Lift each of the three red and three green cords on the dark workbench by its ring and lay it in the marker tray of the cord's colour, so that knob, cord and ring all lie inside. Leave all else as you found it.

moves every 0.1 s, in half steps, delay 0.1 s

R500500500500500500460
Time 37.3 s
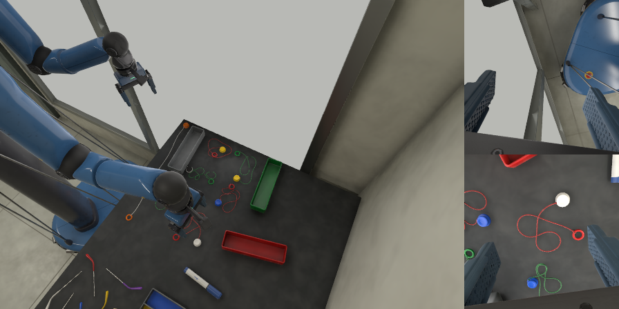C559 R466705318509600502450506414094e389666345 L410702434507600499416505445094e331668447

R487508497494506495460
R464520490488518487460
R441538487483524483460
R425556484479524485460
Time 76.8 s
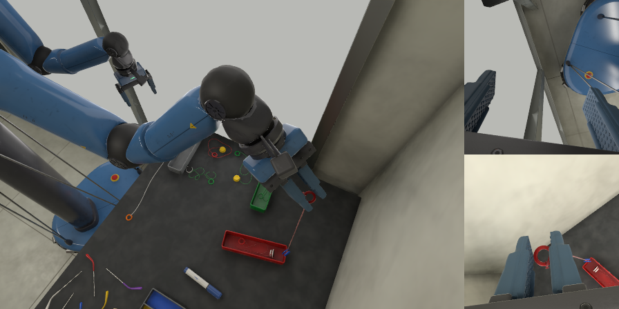C559 R530613295561570462426531440021e440628333 L410702434507600498416505445094e331668447

hold
hold
hold
hold
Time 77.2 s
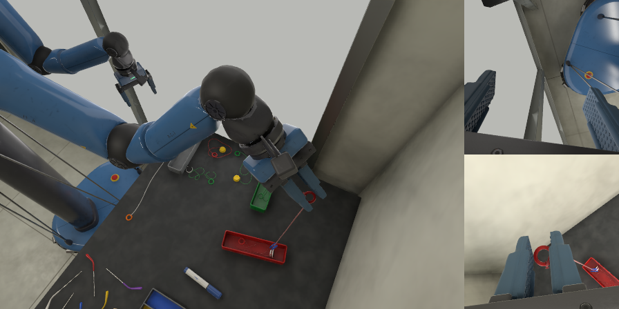C559 R530613295561570462426531440021e440629333 L410702434507600498416505445094e331668447

hold
hold
hold
hold
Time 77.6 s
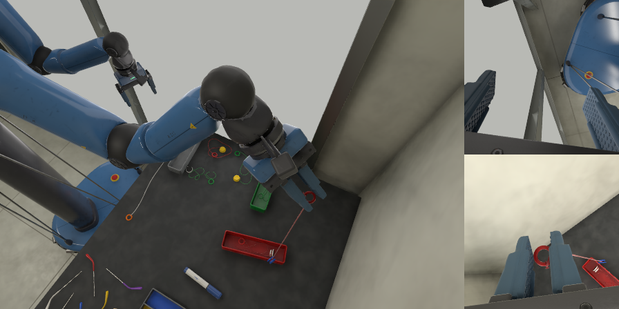C559 R530613295561570462426531440021e440629333 L410702434507600498416505445094e331668447

hold
hold
hold
hold
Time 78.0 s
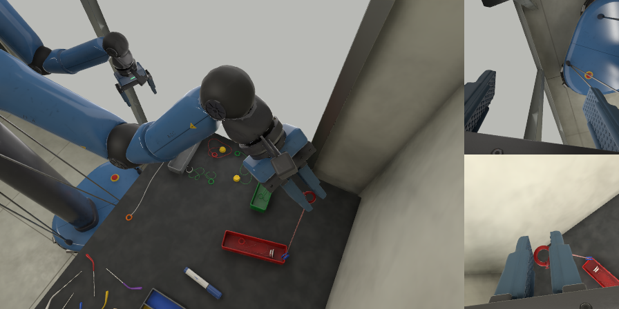C559 R530613295561570462426531440021e440629333 L410702434507600498416505445094e331668447

hold
hold
hold
hold
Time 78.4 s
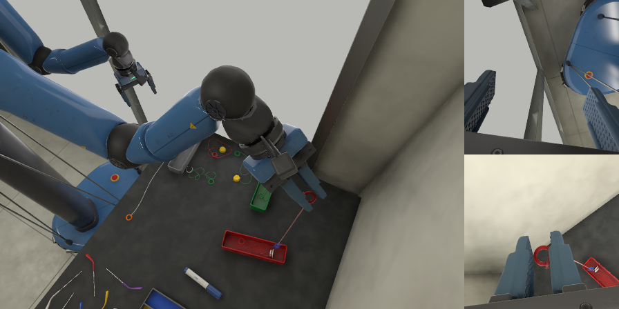C559 R530613295561570462426531440021e440629333 L410702434507600498416505445094e331668447

hold
hold
hold
hold
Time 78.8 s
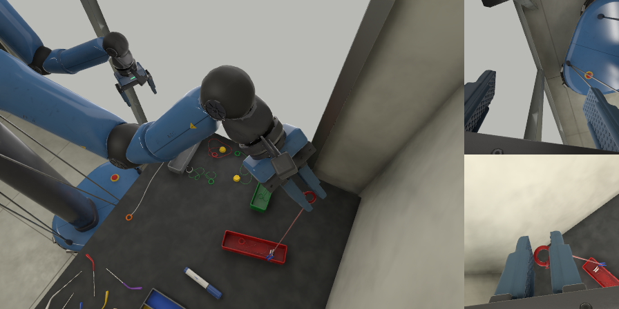C559 R530613295561570462426531440021e440629333 L410702434507600498416505445094e331668447

hold
hold
R487520503503500503500
R474546507508500506500
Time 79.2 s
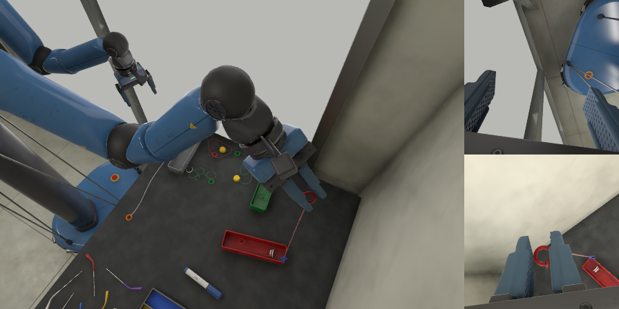C559 R530614295561570462426531440021e440629333 L410702434507600498416505445094e331668447

R454562511509500511500
R436568514511502512500
R420558511512506510500
R411548509511508509500
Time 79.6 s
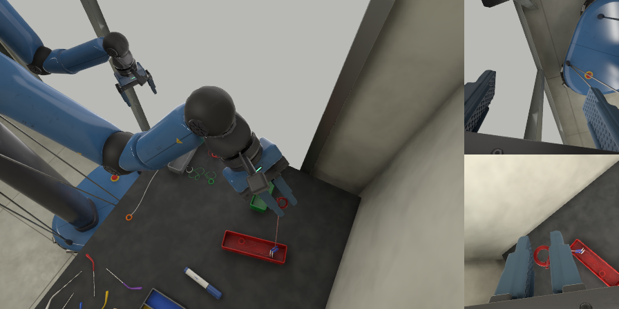C559 R518628297555577467423530443021e433637334 L410702434507600498416505445094e331668447

R417552509511510509500
R431562505511512509500
R453576503512512510500
R478588505515512510500
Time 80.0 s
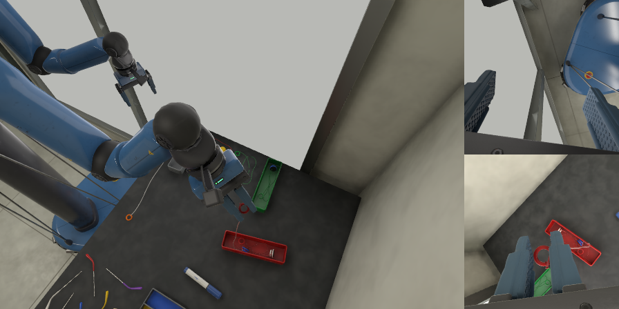C559 R502640299547583469417530452021e423648335 L410702434507600498416505445094e331668447

R508600512515510507500
R534604516513508503500
R552606507513510500500
R559606492511514496500
